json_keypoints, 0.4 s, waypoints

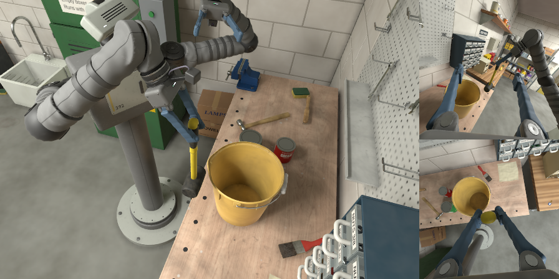R 591 -1 539, 36 28 -89, 60 -80 -1, 30. L 350 253 618, 86 -51 -7, -49 -85 18, 124. Camera 997 -255 1045, -53 39 -75, 58 81 1
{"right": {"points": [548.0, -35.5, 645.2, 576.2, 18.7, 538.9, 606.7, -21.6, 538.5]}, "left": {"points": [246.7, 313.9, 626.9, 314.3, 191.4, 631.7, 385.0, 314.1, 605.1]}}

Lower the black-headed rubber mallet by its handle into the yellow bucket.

{"right": {"points": [546.3, 73.4, 657.6, 577.7, 122.8, 550.9, 602.6, 89.9, 550.9]}, "left": {"points": [246.7, 313.9, 627.0, 314.0, 191.3, 631.9, 384.9, 313.8, 605.4]}}
